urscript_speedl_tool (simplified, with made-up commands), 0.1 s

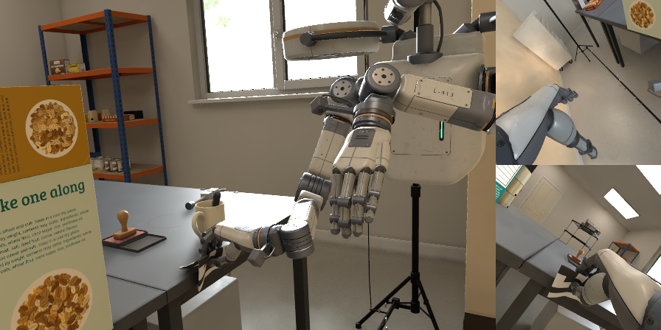R -109 364 893, -59 73 36, -61 -69 39, 7, tips 16 40 121, 21 61 124, 5 63 124, -12 60 122, -27 63 109. L 150 205 641, 0 100 0, 54 0 84, 96, tips 15 12 123, 21 -106 124, 4 -106 125, -13 -107 122, -28 -104 102. Camera 1136, -1 17 98, 100 7 0

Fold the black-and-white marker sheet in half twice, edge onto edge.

right: speedl(in_tool([0.001, 0.062, -0.061, 0.00, 0.00, 0.00]), a=5)
right: rq_move(242)
right: set_thumb([0.000, 0.000, 0.000])
right: set_index([0.000, 0.000, 0.000])
right: set_middle([0.000, 0.000, 0.000])
right: set_ring([0.000, 0.000, 0.000])
right: set_little([-0.003, -0.010, 0.000])
left: speedl(in_tool([0.000, 0.000, 0.000, 0.00, 0.00, 0.00]), a=5)
left: rq_move(0)
left: set_thumb([0.000, 0.000, 0.000])
left: set_index([0.000, 0.000, 0.000])
left: set_middle([0.000, 0.000, 0.000])
left: set_ring([0.000, 0.000, 0.000])
left: set_little([0.000, 0.000, 0.000])
